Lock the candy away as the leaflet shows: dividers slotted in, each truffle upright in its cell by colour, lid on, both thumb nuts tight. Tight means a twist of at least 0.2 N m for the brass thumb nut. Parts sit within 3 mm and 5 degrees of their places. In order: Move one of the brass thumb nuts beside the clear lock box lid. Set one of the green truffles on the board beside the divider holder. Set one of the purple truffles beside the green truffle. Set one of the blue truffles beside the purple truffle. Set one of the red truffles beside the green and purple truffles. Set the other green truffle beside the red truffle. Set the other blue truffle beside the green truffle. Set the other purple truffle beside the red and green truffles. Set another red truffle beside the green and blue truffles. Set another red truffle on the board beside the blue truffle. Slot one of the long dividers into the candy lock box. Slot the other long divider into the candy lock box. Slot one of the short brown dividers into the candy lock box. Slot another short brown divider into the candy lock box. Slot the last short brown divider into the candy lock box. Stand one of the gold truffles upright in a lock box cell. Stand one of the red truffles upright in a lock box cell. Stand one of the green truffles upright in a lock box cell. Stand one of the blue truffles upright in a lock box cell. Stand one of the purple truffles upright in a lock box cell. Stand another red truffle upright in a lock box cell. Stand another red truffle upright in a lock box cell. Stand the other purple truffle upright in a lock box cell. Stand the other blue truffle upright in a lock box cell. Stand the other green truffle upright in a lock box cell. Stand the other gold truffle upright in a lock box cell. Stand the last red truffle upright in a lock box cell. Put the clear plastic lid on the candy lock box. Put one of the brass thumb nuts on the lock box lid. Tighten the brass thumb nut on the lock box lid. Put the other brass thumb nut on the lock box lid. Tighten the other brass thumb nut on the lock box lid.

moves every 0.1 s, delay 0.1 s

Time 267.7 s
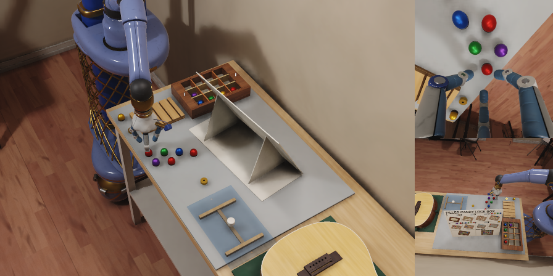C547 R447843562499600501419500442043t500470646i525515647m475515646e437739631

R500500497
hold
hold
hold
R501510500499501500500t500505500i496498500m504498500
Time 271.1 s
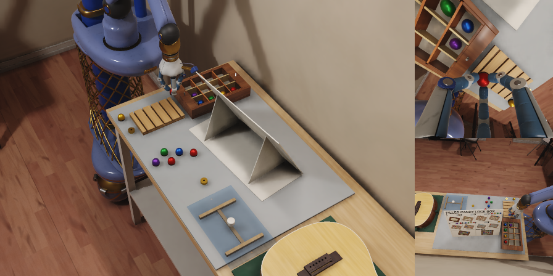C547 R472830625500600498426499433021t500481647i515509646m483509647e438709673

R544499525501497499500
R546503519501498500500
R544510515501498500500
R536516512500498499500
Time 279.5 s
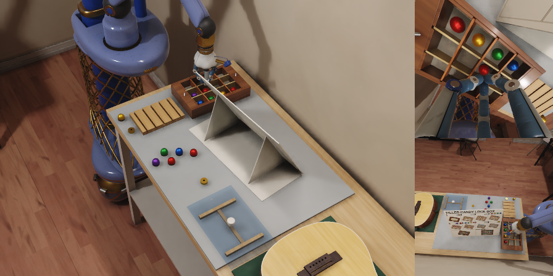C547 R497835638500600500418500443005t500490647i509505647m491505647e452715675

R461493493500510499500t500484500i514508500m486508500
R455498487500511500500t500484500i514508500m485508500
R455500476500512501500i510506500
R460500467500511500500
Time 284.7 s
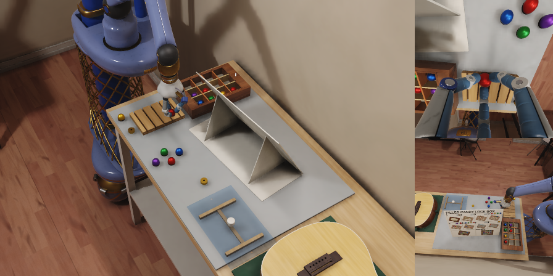C547 R468832597501600499401500487020t500484646i517510646m484510646e446720656

R499492552501487501500
R511495550502487501500i496498499
R521497548502487501500
R530499544501488500500
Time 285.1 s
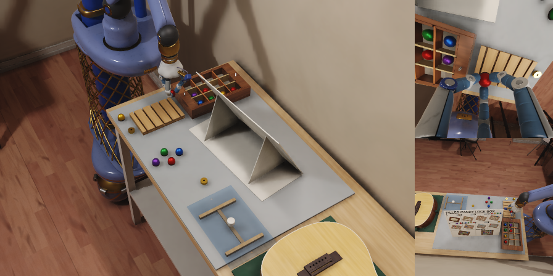C547 R471829622500600499406500466021t500484647i517510646m484510646e439710673

R536500540501488500500
R540500534501488500500
R544500529500489500500
R548500522500489500500
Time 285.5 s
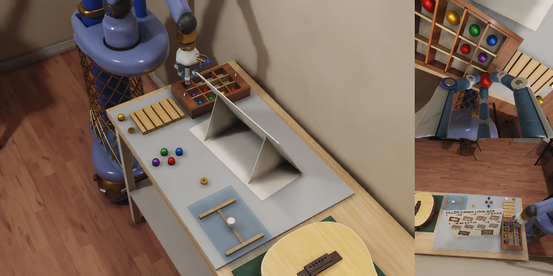C547 R488829637500600499414499449021t500484647i517510647m484510646e444710678

R550502517501489500500
R546510513501490500500
R539517510500491499500
R524518505500494499500
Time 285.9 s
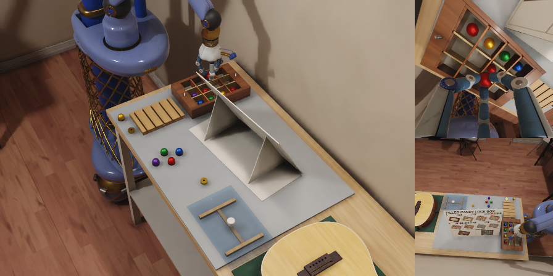C547 R508833644499600500423499437021t500484647i517510647m484510646e456716677

R509516502
R501510500
hold
hold
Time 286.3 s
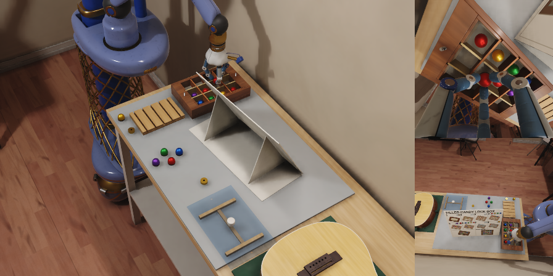C547 R510838645499600500424499435021t500484647i517510647m484510646e460719676

hold
hold
R501504501
R502509502
R502509502
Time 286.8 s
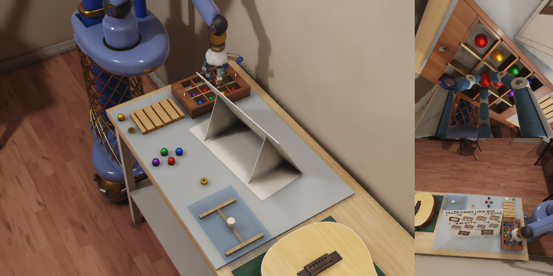C547 R511839645500600500424500435021t500484647i517510647m484510646e461720676

R501507501
hold
R500501500
hold
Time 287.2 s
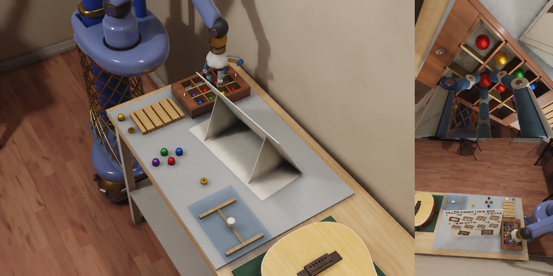C547 R511842645500600500424500435021t500484647i517510647m484510646e462721676

hold
Rt500501500i498499499m502499500
Rt500499500i499500500m501500500
Ri501501500m499500500
Rt500498500i502501500m499501500
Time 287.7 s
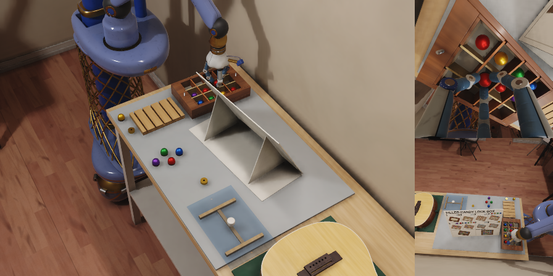C547 R511842645500600500424500435022t500483647i517510647m483510647e462721676

Rt500497500i502501500m498501500
Rt500496500i503501500m497502500
Rt500494500
Rt500495500m499501499
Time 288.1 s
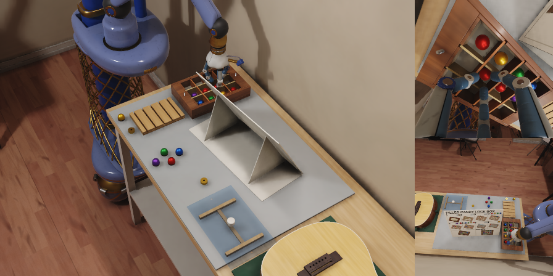C547 R511842645500600500424500435027t500481646i520512647m481511647e462721676

Rt500496501
Rt500498500
Rm499500500
hold
R500497500
R500491500
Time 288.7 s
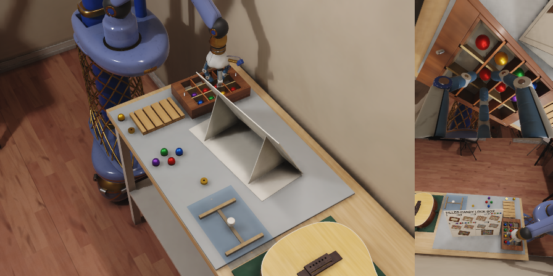C547 R511841645500600500424500435032t500476646i521512647m480512646e462721676

R499488500
R500489500
R500493500
hold
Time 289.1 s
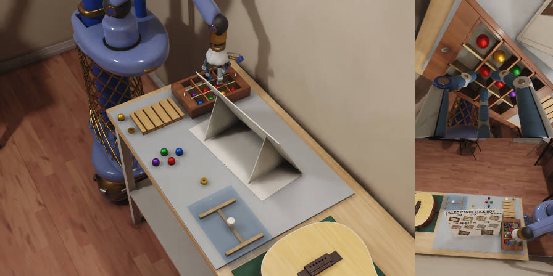C547 R511837645500600500424500435032t500476646i521512647m480512646e459719677

hold
hold
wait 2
R500501499500504500500t500505500i495497500m503498501
R500502499500508500500
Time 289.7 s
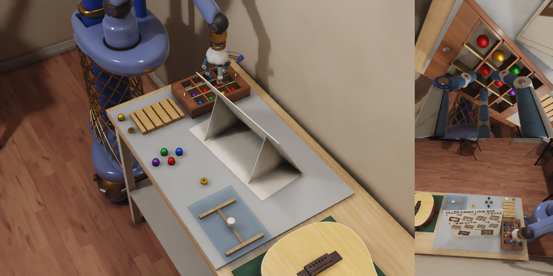C547 R511837645500600500423500436032t500476646i521512647m480512646e459719677

R500503500500510500500
R499504500500510500500t500505500i495497500m505497500
R499504500500510500500i495497500m505497500
R500504500500511499500t500504501i495497500m505497500
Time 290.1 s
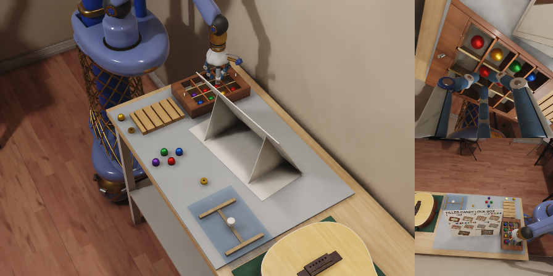C547 R511839645500600500413500450018t500483646i514508647m485509647e461720677

R500504500500511499500t500505500i495497499m505497499
R499504499500510500500t500505500i496498500m505497500
R499504499500510500500t500502499i497498499m503498499
R500503500500511500500t500505498i493496497m507496497
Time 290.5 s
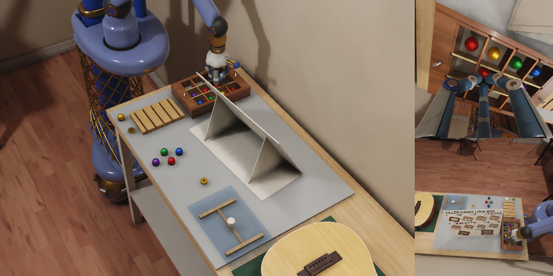C547 R511840645500600500406500465007t500488647i510505647m490506647e462720678

R500503500500511500500t500501499i498499499m502499499
R499504500500510500500t500504498i495497497m505497497
R499504500500508500500t500500501i502501501m499501501
R500502500500506500500t500501500i498499499m502499499
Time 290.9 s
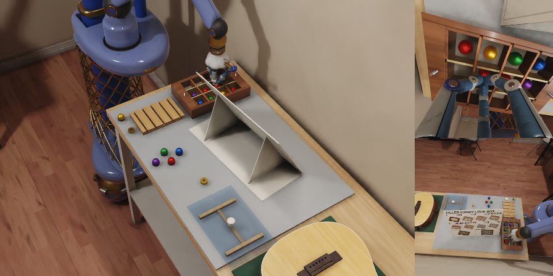C547 R511842645500600500402500478001t500490645i507503645m493504645e463721679

Rt500504498i494497497m506497497
R500500500500501500500t500500501i501501501m499501501
Rt500502499i498499499m502499499
Rt500501500
Rt500499501i502501501m499501501
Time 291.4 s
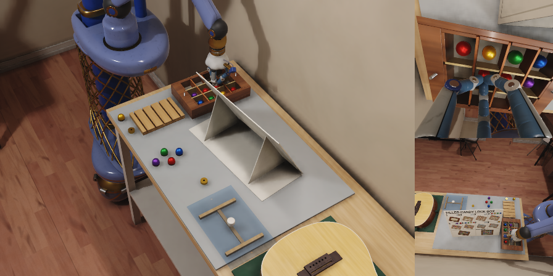C547 R511842645500600500402500482001t500491646i507504645m493504645e464722679

R500502499t500499501i502501501
R500504499
R500504499
hold
hold
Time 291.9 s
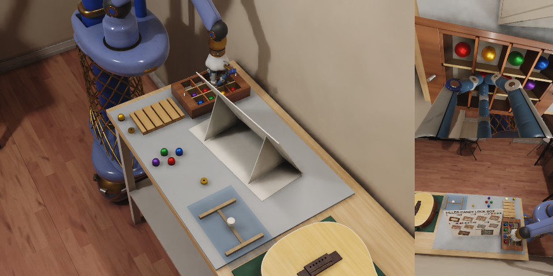C547 R511844644500600500402500482004t500490647i509505646m491505647e465722678

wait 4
R500501500
hold
R500501500
Ri500501500e498500496
hold
hold
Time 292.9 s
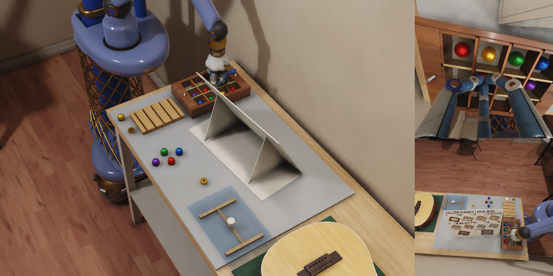C547 R511844644500600500402500482004t500490647i509505647m491505647e464722677

hold
R499501500
R498501500
R497500500i499500500
R497500500
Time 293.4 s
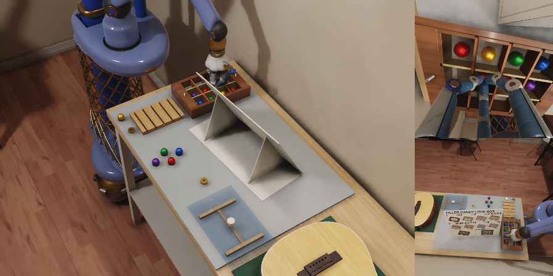C547 R510844644500600500402500482005t500490647i509505647m491505647e464722677

hold
R500499500
R500491500
R500482500
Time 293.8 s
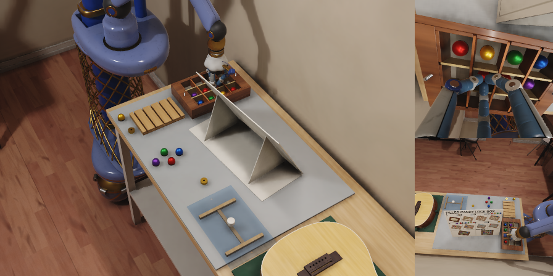C547 R510843644500600500402500482004t500490647i508505647m491505647e463721678

R499481500
R499486500
R500492499
hold
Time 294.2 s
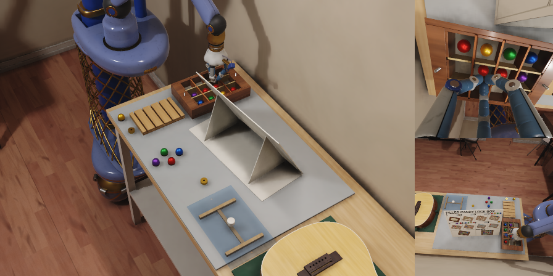C547 R509837644500600500402500482004t500490647i508505647m491505647e460719679

hold
hold
hold
R491492497t500494500i505502500m495503500
R480486492t500489500i510505500m490506500
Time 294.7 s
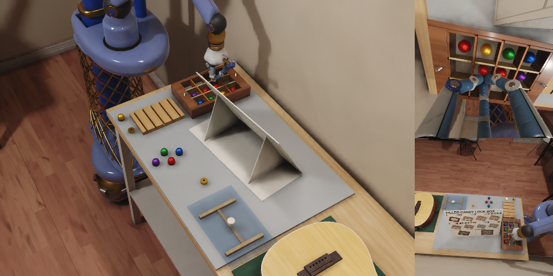C547 R509836644500600500402500482004t500490647i508505647m491505647e458717679

R467488487t500484500i515508500m486508500
R458494483500501500500t500485500i515508500m486508500
R454497481
R452499480
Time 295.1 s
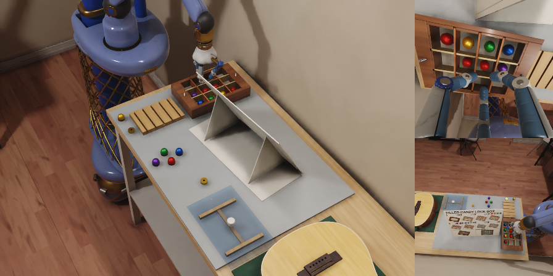C547 R494831638501600500401501483036t500473647i522513646m478513646e448712678

R455501476
R458502472501501501500
R462503466
R468505462500501501500
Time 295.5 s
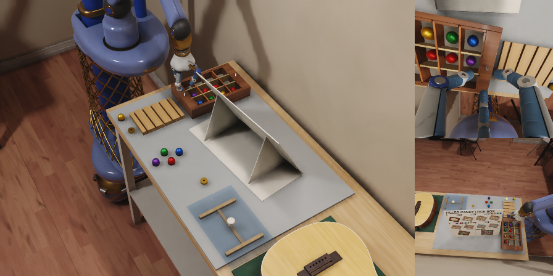C547 R474832626501600501401501484044t500470647i526515646m474515647e442711672

R474506457
R478506454
R484507452499501500500
R489507451
